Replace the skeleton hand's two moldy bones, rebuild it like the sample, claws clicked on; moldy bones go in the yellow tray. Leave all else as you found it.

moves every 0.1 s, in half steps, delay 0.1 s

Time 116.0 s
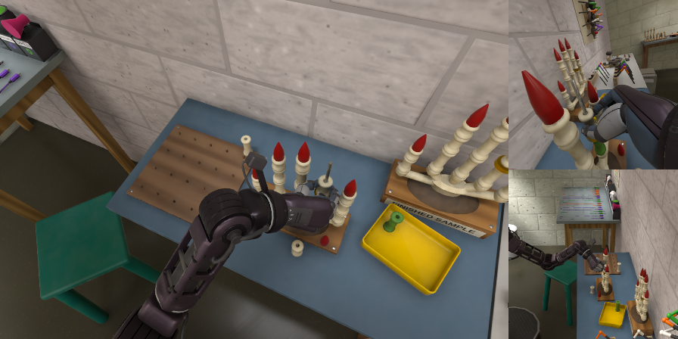C559 R519623312538557572589500453006t513525604i513550606m506537561r492534554l482533549e442640253

R499494498t501513497i502488496m500500497r500500498l501500498
R499480498t501510497i502489496m500500497r500500498l501500498
R498462497t501506499i501493498r500500498
R496434498t500505499i500494498m500500497r500500498l500500498
R499410498t501505499r500501498e494440545
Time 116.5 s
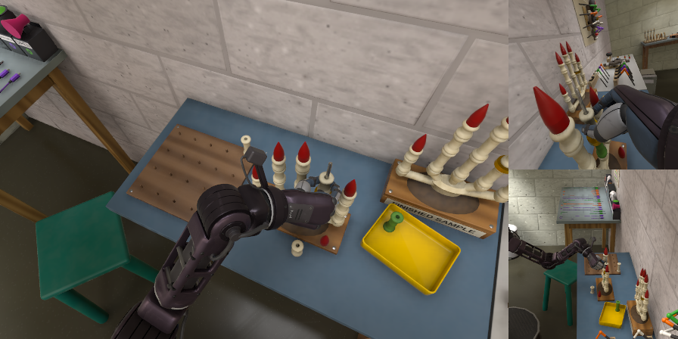C559 R519617313538557572589500454006t513525604i514550606m506537557r492534551l483533546e443636255

R499396498l500501499e476418557
R496398498e467408555
R496420498e478426539
R499444498e487448523
R499472498502500499500e493474512
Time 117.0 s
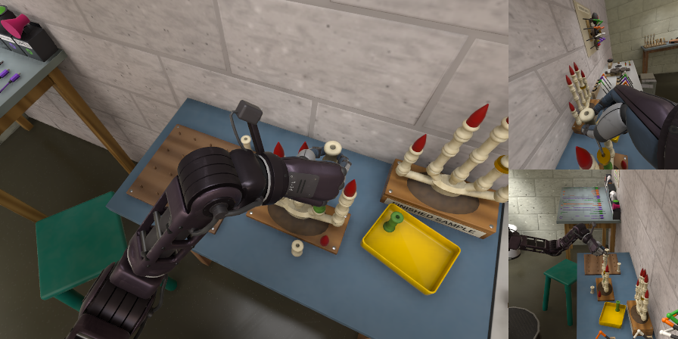C559 R519596313538558572589500454006t513525605i513550605m506537555r492534550l482534545e438618267

R499488498
hold
hold
R498498497
R497498495
R490496485e485496503
